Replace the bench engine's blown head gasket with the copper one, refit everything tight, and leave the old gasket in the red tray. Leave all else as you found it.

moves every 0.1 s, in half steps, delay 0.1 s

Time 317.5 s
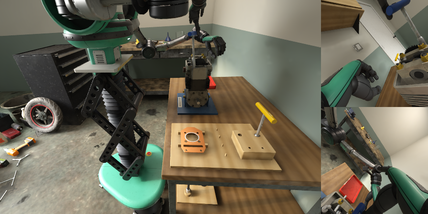C531 R543517469524593529492473596096t524473617i524628612m504635617r485630611l467615594e506490354 L577551468528580447466560573016t515469624i521438625m504438625r488437622l472435609e478549521

R437498472t496497498
R461500467t493499500
R478500474t494500500
R489488489t495501500
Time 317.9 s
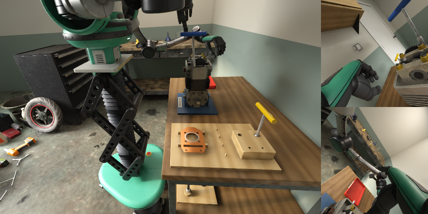C531 R530517464525592529492472596096t520468614i524628612m504635617r485630611l467615594e502489345 L576551467528580447466560573016t515469624i521438625m504438625r488437622l472435609e478549521

R494474505t498501501
R499458506498508502500
R502452498496522502500
R507464483490540503500
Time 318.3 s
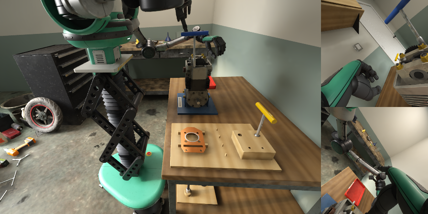C531 R529512464525593527495473596096t517472616i524628612m504635617r485630611l467615594e502484346 L577551468527580447466560573016t515469624i521438625m504438625r488437622l472435609e478549521

R510486473486558503500e494438501
R513500469484570503500
R515502470484574503500
R516504472484574505500
